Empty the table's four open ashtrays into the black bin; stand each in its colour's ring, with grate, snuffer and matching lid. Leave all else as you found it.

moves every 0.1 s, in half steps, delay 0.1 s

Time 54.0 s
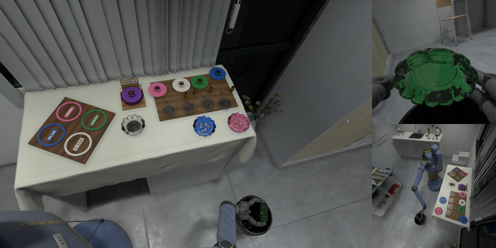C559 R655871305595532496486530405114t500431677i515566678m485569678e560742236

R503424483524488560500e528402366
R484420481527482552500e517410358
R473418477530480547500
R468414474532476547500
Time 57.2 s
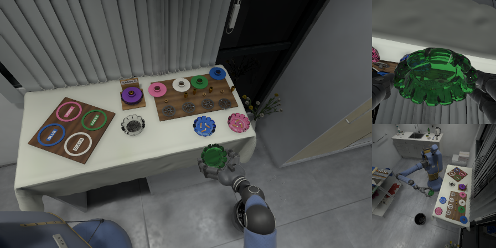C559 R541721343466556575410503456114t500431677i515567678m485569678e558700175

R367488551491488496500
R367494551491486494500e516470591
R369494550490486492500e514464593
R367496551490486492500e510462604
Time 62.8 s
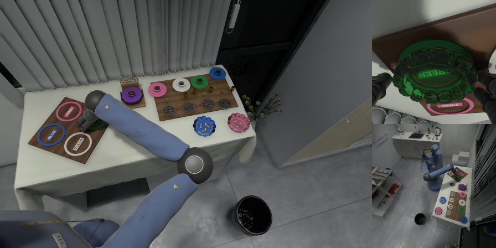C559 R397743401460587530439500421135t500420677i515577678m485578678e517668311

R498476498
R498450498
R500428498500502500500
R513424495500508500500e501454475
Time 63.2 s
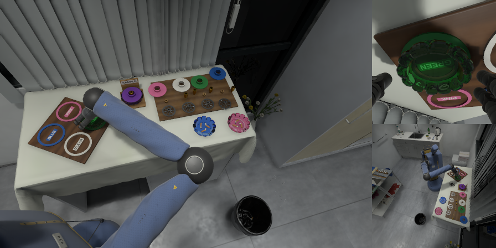C559 R397733401460586531439500421134t500421677i515578678m485578678e517663309

R530436488500516500500e513462465
R559454480500528498500e531474451
R584476473500540498500e546488442
R606484467500550500500e553490430
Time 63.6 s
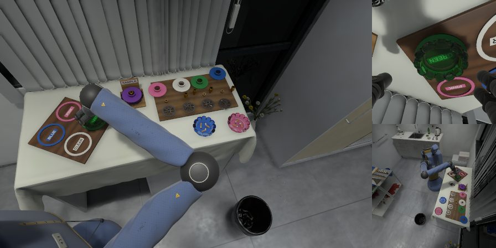C559 R409724398467587538425500434134t500421677i515578678m485578678e522656300

R619486462500558500500e554486422
R618486460500560500500e546482424
R611484464500556498500e533480432
R598488470500550498500e520462435
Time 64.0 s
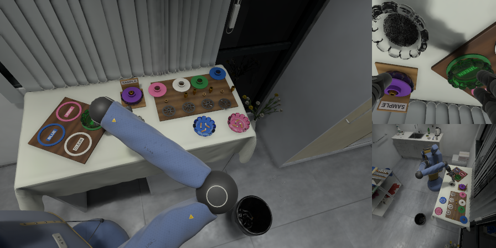C559 R434721390484586548405499470134t500421677i515578678m485578678e532653284

R581490476498540498500e506450440
R554490483498528498500e499454455
R532494487500518498500e496468470
R515496495500510498500e496480482
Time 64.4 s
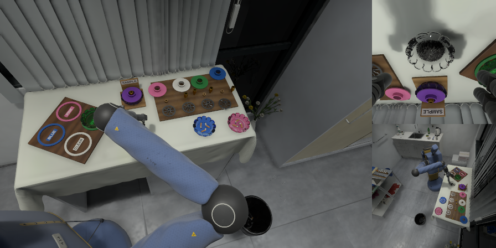C559 R448719386495586550400499492134t500421677i515578678m485578678e533644273

Re499494494
hold
hold
R496510501
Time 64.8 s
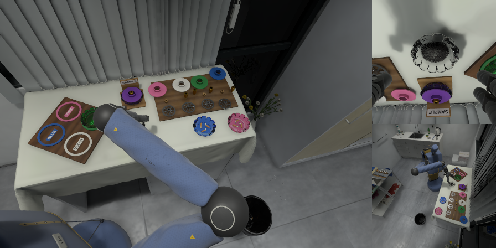C559 R449719386497587550400500494134t500421677i515578678m485578678e532642273

R497528505
R498556511
R499580515
R498592521e511552533
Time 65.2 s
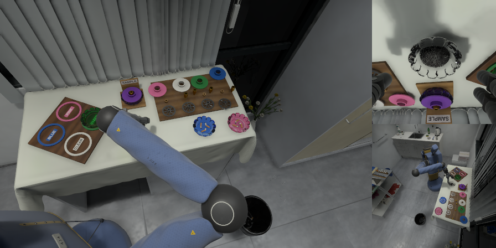C559 R449730388497587550400500494134t500421677i515578678m485578678e534649277

R497586525
R496560523
R497534515
R497514507
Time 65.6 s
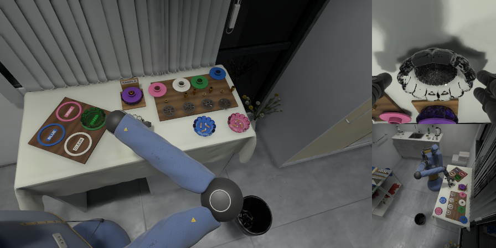C559 R449745392497587550400500494134t500421677i515578678m485578678e534656283

R496504503
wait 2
Rt500505500i500496500m500497500
Ri500495500m500496500
Rt500505500m500496500
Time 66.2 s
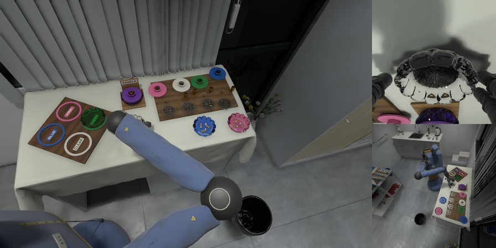C559 R449745393497587550400500494128t500424677i515575678m485575678e534657284

Ri500495500m500496500
Ri500495500m500496500
Rt500501500i500495500m500501500
Rt500502500i500495500m500501500
Rt500503500i500495500
Rt500503500i500499500
Rt500503500
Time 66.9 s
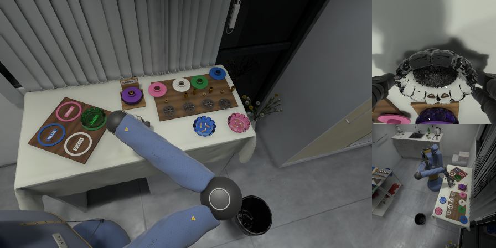C559 R449745393497587550400500494119t500430677i515568678m485574678e534657284

Rt500501500i500497500m500498500
Rt500507501i500491501m500493501
Rt500514501i500485501m500487502
Rt500516501i500485501m500487502
Rt500517501i500484501
Rm500488501
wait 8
R498496498
R498490498
R498480498
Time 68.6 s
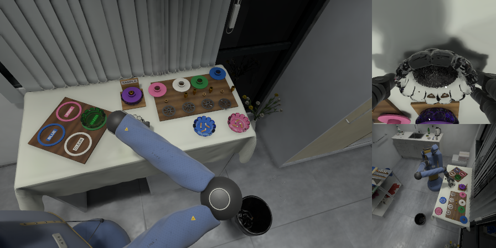C559 R449745393497587550400500494115t500431677i515566678m485571679e534657284

R497460496
R499444494e496472480
R499436486e499468474
R500438482e501472473
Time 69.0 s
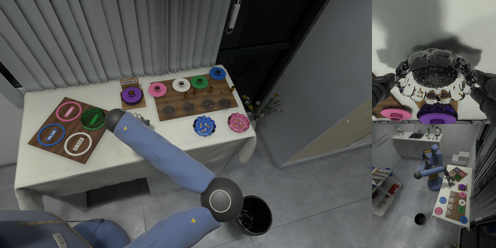C559 R449737392497587550400500494115t500430677i515566678m485571679e533651280

R501456484e504482477
R502472489
hold
R498492498
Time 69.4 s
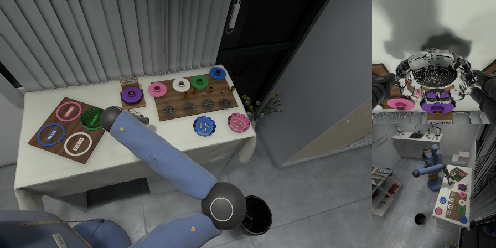C559 R450730389497587550400500494115t500430677i515566678m485571679e533648277

hold
hold
R509496496
R527496493
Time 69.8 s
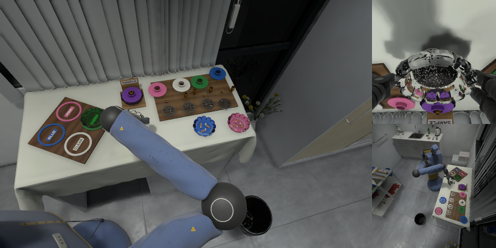C559 R450730389497587550400500494115t500430677i515566678m485571679e534648276

R556498487500504500500
R580498480500506500500
R605500475500508500500e550528423
R623500471500508498500e551530410
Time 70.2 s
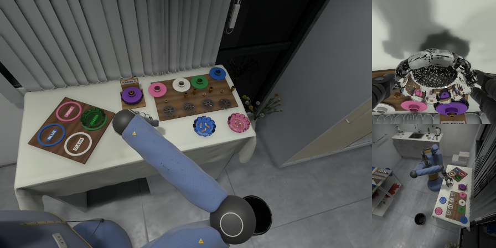C559 R467730385498587550400499498115t500430677i515566678m485571679e542653265

R631500470500508498500e551534406
R632500468500508500500e545538407
R634500467500510500500e541538408
R633500470500510498500e534534414
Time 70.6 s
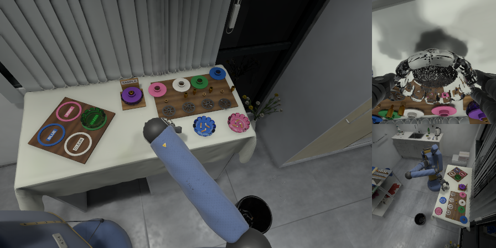C559 R495732379501587550400499503115t500430677i515566678m485571679e551660245

R633500470500510498500e529534419
R631500470500508498500e526536424
R631500470500508498500e522534426
R633498470502510498500e517530431
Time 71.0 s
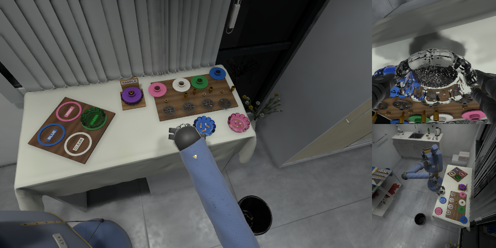C559 R524733372504587550400499509115t500430677i515566678m485571679e556666229

R633498470502510498500e514530438
R632498468500510498500e512528447
R633500470500510498500e509524453
R631500470500510498500e506520460
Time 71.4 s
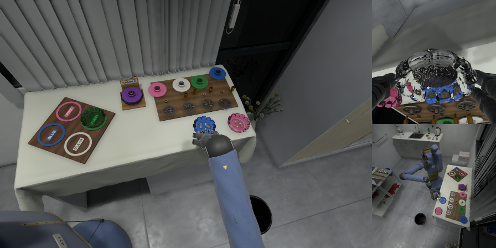C559 R553734365507587549401500516115t500430677i515566678m485571679e559672217

R631498470500510498500e506520466
R631498470502510498500e504518471
R630502468502508498500e504516479
R629508464500508498500e505520483
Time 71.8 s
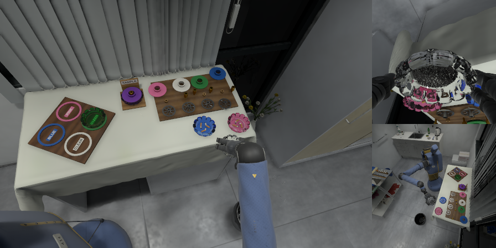C559 R581736359510587549402500521115t500430677i515566678m485571679e559675211

R625522461499504496500e506522487
R616542457498502492500e506528480
R602564449498498490500e507536474
R587578444496494489500e506538470
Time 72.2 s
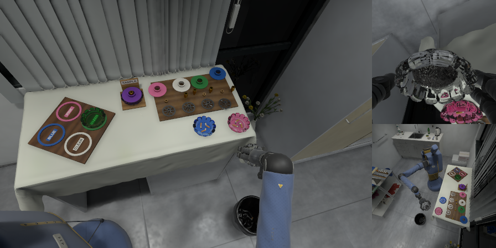C559 R607745349513587548402503522115t500430677i515566678m485571679e560680206

R570592441495490487500e507546466
R559602439495488485500e507550462
R553608438495488485500e505548462
R551608439495486485500e504546469
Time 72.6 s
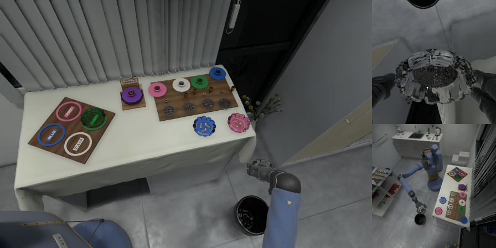C559 R621767337517587545402513513115t500430677i515566678m485571679e561689199

R551606439495486485500e502544471
R551606439495486487500e501542473
R551608439495488487500e502544479
R551606441495486485500e504544487
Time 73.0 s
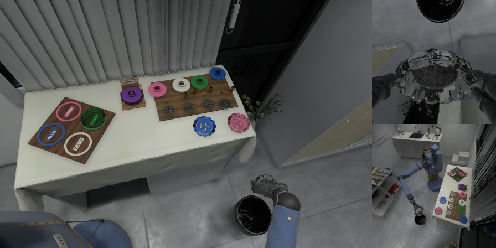C559 R633791324521588544403522502115t500430677i515566678m485571679e562697192

R551606439493486485500e502540489
R551608439493488485500e501538496
R550610443493488487500e504540507
R547610450493488487500e505540513
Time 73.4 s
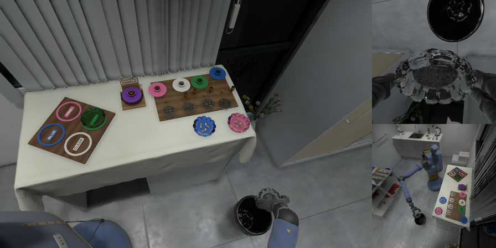C559 R644815311525588541405531491115t500430677i515566678m485571679e562705191

R544614455491492485500e506544529
R539620460487494486500e509546545
R537622468485496487500e508548562
R532624477483498487500e507556576
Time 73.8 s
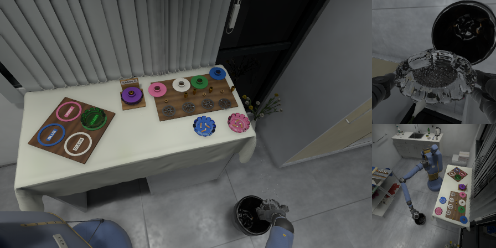C559 R654841302530589535409538483115t500431677i515566678m485571678e563713198

R527628484481502485500e503564587
R523630491481504485500e500572600
R519628494479502486500e495582609
R516618497476500484500
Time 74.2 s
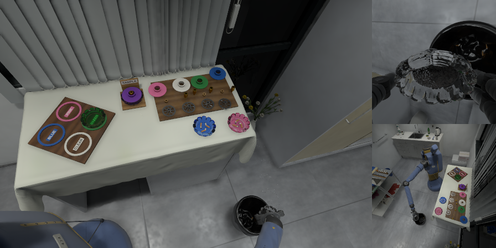C559 R660869299538590522413543478115t500431677i515566678m485571678e564726217

R509592504469490478500e483584599
R500562510462480471500e482576583
R491534516456468466500e484562562
R483518518452460465500e486550552
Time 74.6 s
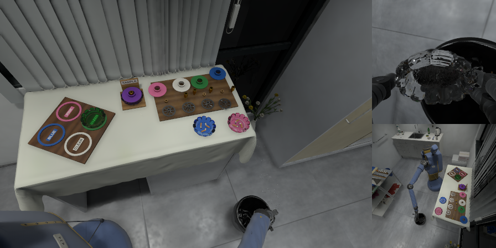C559 R662885299553585506426549454115t500431677i515566678m485571678e561739232

R482508520450458463500e485544548
R480510520448458463500e482546551
R482510520448458463500e481550547
R481508518451460461500e481554538
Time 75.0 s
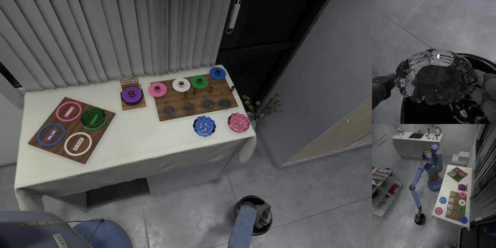C559 R660887303572569496458539418115t500431677i515566678m485571678e558746239

R475504517456468454500e477558537
R470496514461476447500e472564542
R465490511468486441500e464572554
R463484507475494438500e452584569
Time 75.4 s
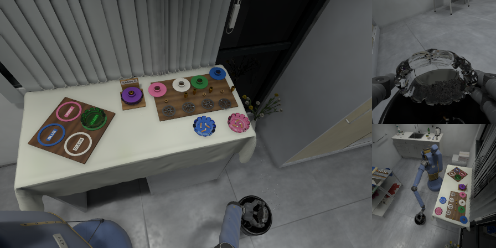C559 R656887305592539495485522404115t500431677i515566678m485571678e554756246

R463482507481496434500
R465480507483498434500
R466482505484498438500
R468484504487498445500
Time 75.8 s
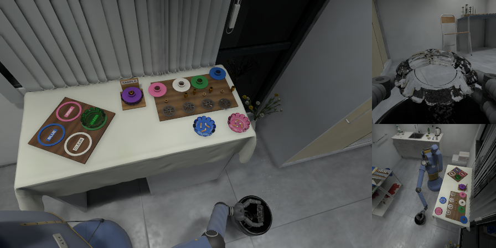C559 R650883306600494495496513401115t500431677i515566678m485571678e542775260

R478486502490500461500
R484488501495500474500
R492490500497500486500
hold
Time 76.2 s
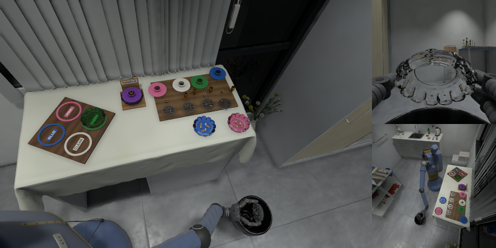C559 R646881307597474497499508400115t500431677i515566678m485571678e532788264

hold
hold
hold
hold
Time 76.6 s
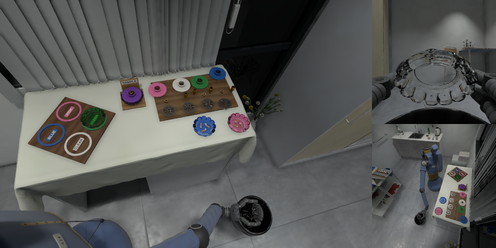C559 R646882307597474497499508400115t500431677i515566678m485571678e531788265

R500490500
hold
R500490498
hold
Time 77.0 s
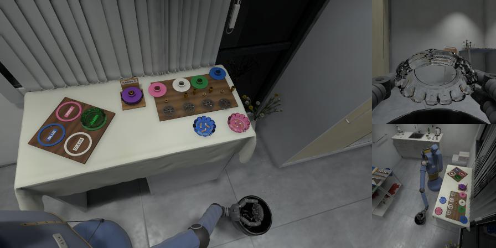C559 R646881307597474497499508400115t500431677i515566678m485571678e532788265

hold
hold
R502488500501500506500
R508482498505500515500
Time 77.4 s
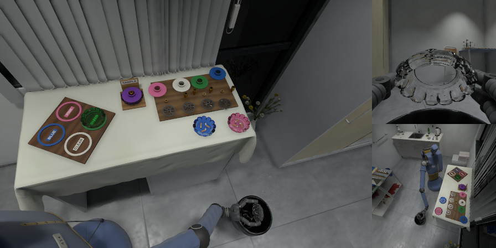C559 R647881307597476497499508400115t500431677i515566678m485571678e533786264

R518470496510502529500
R522462498513502542500
R528452496515502554500
R532448496518502562500
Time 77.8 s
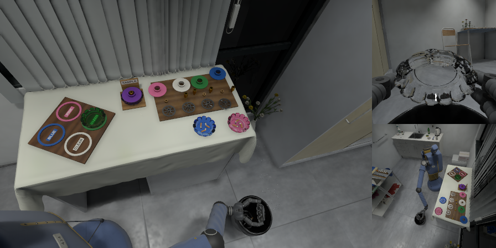C559 R651876306600504494494516401115t500431677i515566678m485571678e549762254

R531442492521502565500
R525434493526502568500e556378383
R516426489532502567500
R495416485540502555500
